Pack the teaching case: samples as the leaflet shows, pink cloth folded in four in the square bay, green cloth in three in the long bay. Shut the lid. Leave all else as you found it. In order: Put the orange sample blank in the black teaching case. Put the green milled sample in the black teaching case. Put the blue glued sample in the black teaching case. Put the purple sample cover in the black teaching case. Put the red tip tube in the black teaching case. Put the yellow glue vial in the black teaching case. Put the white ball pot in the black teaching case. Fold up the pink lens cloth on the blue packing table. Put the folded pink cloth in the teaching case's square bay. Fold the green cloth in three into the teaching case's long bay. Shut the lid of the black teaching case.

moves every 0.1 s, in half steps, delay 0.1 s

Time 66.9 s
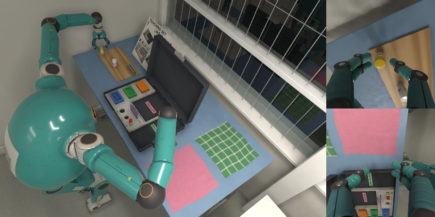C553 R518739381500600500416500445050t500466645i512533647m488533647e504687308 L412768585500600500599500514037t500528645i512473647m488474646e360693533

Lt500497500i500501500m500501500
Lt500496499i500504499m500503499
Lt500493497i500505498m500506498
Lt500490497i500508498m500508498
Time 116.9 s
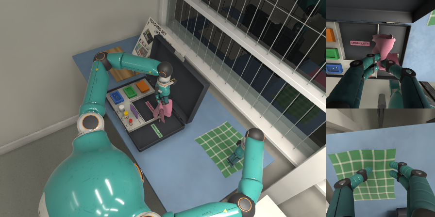C553 R609759372499600499414499449038t500472645i512527646m488527647e582703303 L513737447500600501554501416000t500508645i512496648m488497646e437687461

L490500518
hold
hold
hold
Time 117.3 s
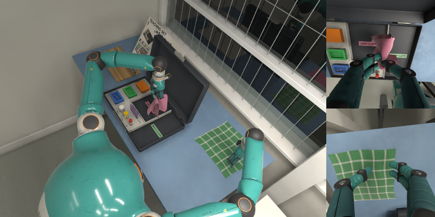C553 R609759372499600499414499449038t500472645i512527646m488527647e582703303 L510737451500600501554501416000t500508645i512496648m488497646e436687461

hold
hold
L475504537
L449506577499500502500
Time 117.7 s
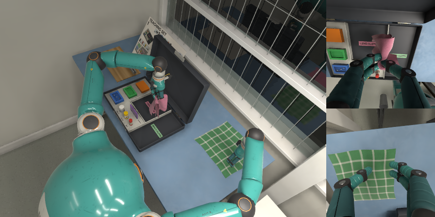C553 R609759372499600499414499449038t500472645i512527646m488527647e582703303 L510737452500600501553501415000t500508645i512496648m488497646e433687461

L438506591
L441506591
L441506591
L442508589
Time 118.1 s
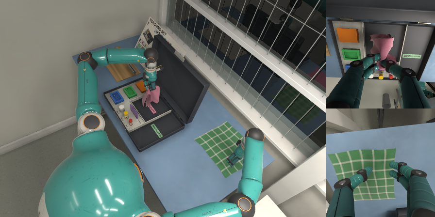C553 R609759372499600499414499449038t500472645i512527646m488527647e582703303 L498739470500600500554500416000t500508645i512496648m488497646e424687459

L445510584
L451516571
L479530530
L509544487
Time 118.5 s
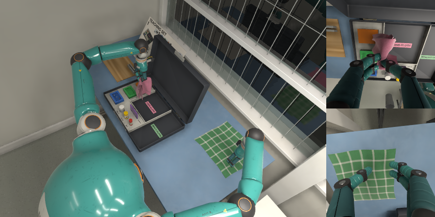C553 R609759372499600499414499449038t500472645i512527646m488527647e582703303 L486742489500600500554500416000t500508645i512496648m488497646e417688458

L527544463507500504500
L531538456511500506500
L532534451512500507500
L532532451514498508500e532504508
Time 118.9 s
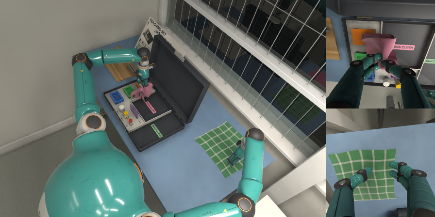C553 R609759372499600499414499449038t500472645i512527646m488527647e582703303 L490750482498600504554505416000t500508645i512496648m488497646e419689459

L530532455513500509500
L528532461513500509500
L526538462513500509500
L525536463514500508500
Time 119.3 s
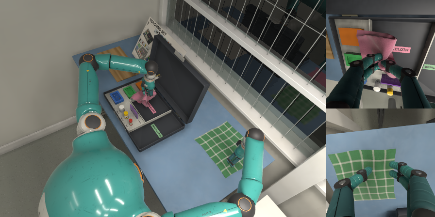C553 R609759372499600499414498449038t500472645i512527646m488527647e582703303 L497759471490598516553519417000t500508645i512496648m488497646e430692461

L524534465514500508500
L520534468512500507500
L518534471511500506500
L517532473510500508500
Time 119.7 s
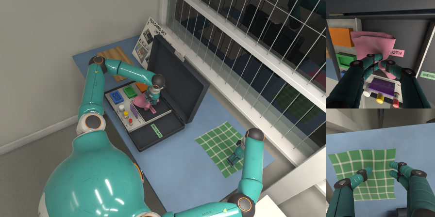C553 R609759372499600499414499449038t500472645i512527646m488527647e582703303 L502766464484595526552530420000t500508645i512496648m488497646e440697463

L520530472510500508500
L517530473511500506500
L514526478509500505500e540514497
L511520483507500504500e534508496
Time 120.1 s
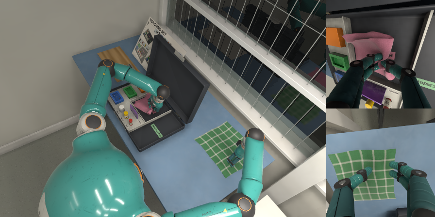C553 R609759372499600499414499449038t500472645i512527646m488527647e582703303 L505773458479592533550539422000t500508645i512496648m488497646e449701463

L506510489
L502504496
hold
hold
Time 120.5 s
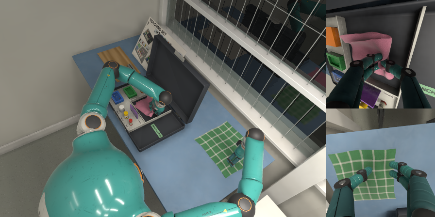C553 R609759372499600499414499449038t500472645i512527646m488527647e582703303 L507775457478591535549541423000t500508645i512496648m488496646e452702462

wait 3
Lt500490495i500508495m500505496
Lt500504499i500494498m500492499
Lt500514500i500484499m500483500
Lt500516501i500482500m500482501
hold
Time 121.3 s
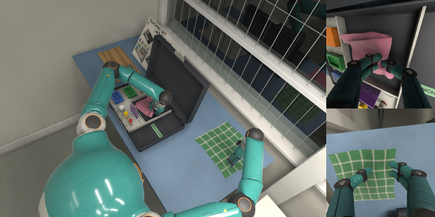C553 R609759372499600499414499449038t500472645i512527646m488527647e582703303 L507775457478591535549541423011t500515645i512488646m488487646e452702462

Li500493500m500494500
Lt500501500i500498500
L501496498
L505478491
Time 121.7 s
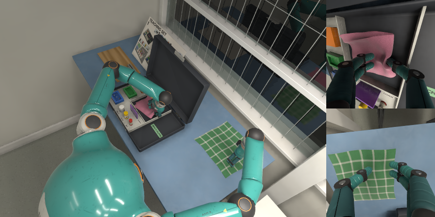C553 R609759372499600499414499449038t500472645i512527646m488527647e582703303 L507775457478591535549541423028t500523645i512478647m488478646e452702462

L511460483
L515450476
L517450473500498500500
L515458472499488497500
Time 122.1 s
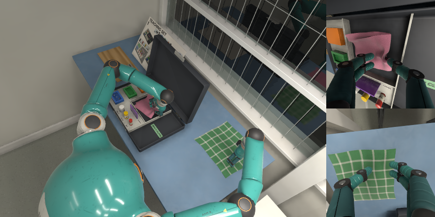C553 R609759372499600499414499449038t500472645i512527646m488527647e582703303 L509768453478591535549541423028t500523645i512478647m488478646e453699462

L515470472498476495500
L517476468498470492500
L519480465497466489500
L521480461497464489500
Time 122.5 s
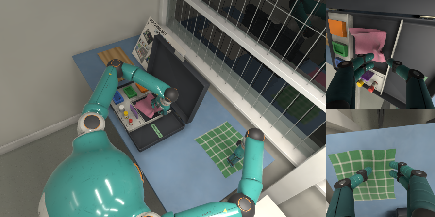C553 R609759372499600499414499449038t500472645i512527646m488527647e582703303 L513759446477593530565537434028t500523645i512478647m488478646e459697460

L520480461499464490500e525486491
L521480461499464490500e525472488
L520480463497464489500e519476490
L521484461497466489500e518486492
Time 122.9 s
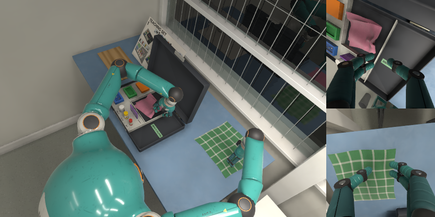C553 R609759372499600499414499449038t500472645i512527646m488527647e582703303 L517756438477594523581532451028t500523645i512478647m488478646e463694459

L521486461496466491500t500504500i500496500m500496500
L524484461497464489500t500505500i500495500m500495500
L527488460497464489500
L530492457497466489500
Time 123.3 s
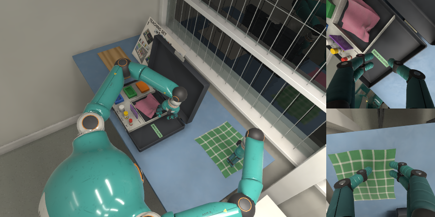C553 R609759372499600499414499449038t500472645i512527646m488527647e582703303 L522752428480597514595523478035t500527645i512474647m488474646e469692456

L534494455497466489500
L535496453497464489500
L536498451497464489500
L538498452497466489500
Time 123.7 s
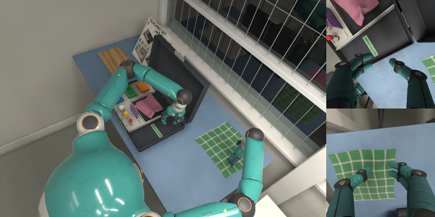C553 R609759372499600499414499449038t500472645i512527646m488527647e582703303 L530750418484599507599515504038t500528645i512473647m488473646e476692453

L539500455497466489500
L539502458497464489500
L540502460497464489500e528496481
L540502465497466489500e526496482
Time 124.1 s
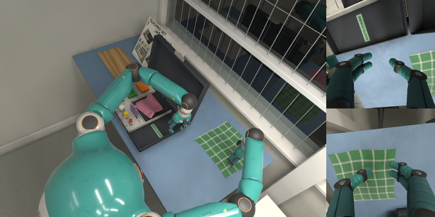C553 R609759372499600499414499449038t500472645i512527646m488527647e582703303 L539751408491600501595508531038t500528645i512473647m488473646e483692449

L542502469499468490500e529500480
L561506472499476493500e541504470
L581510474498486495500
L594516483
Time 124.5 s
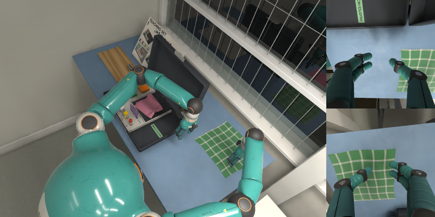C553 R609759372499600499414498449038t500472645i512527646m488527647e582703303 L548751401497600499587503549038t500528645i512473647m488473646e489693445

L601518499
L601520515
L597520526
L584520537
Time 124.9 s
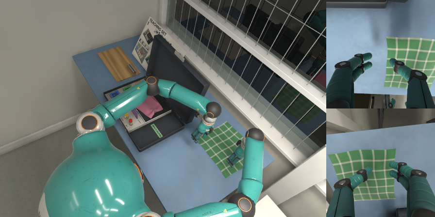C553 R609759372499600499414499449038t500472645i512527646m488527647e582703303 L573756401497600498586503551038t500528645i512473647m488473646e506698428

L570518543
L548512538
L529508525
L514504512503500499500
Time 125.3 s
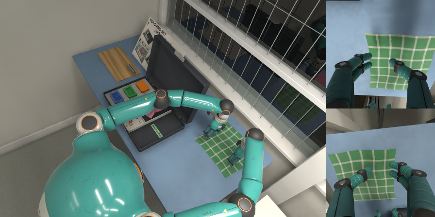C553 R609759372499600499414499449038t500472645i512527646m488527647e582703303 L586759409497600498586503551038t500528645i512473647m488473646e514702415

L504500505
hold
hold
hold
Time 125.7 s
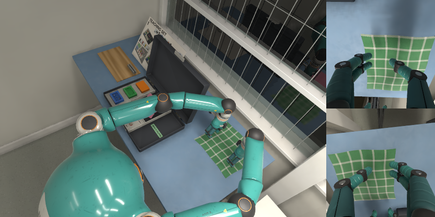C553 R609759372499600499414499449038t500472645i512527646m488527647e582703303 L588759410498600499586503551038t500528645i512473647m488473646e514702414

R509518505 L503518511
R519538511 L508538523
R524554515499498502500 L509550530
R524556515 L507552529
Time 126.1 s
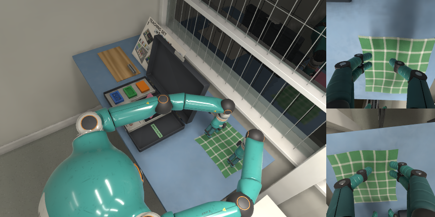C553 R612764373499600499414498449038t500472645i512527646m488527647e581707308 L589765413498600499586503551038t500528645i512473647m488473646e515706411

R515552510 L505552521
R508544507 L504546509
R502536501 L501536503
R500528500 L500526500e502514483
